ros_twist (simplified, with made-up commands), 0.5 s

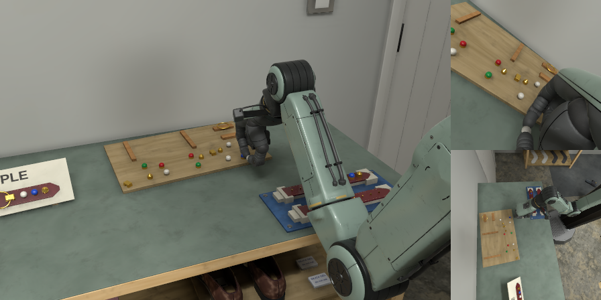R 610 -154 904, 1 0 -100, 94 -34 1, 1, tips 22 40 128, 24 68 131, 8 52 84, -13 49 75. Base. Camera -10 431 1393, 68 -56 -48, -64 -77 -1

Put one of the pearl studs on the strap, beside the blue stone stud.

twist: {linear: {x: -0.171, y: -0.167, z: -0.008}, angular: {x: 0.00, y: 0.00, z: 0.00}}
gripper: {position: 0.000}
thumb: {thumb_x: 0.000, thumb_y: 0.000, thumb_z: 0.000}
index: {index_x: 0.000, index_y: 0.000, index_z: 0.000}
middle: {middle_x: 0.000, middle_y: 0.000, middle_z: 0.000}
ring: {ring_x: 0.000, ring_y: 0.000, ring_z: 0.000}
cmd_vel: {linear: {x: 0.000, y: 0.000}, angular: {z: 0.000}}
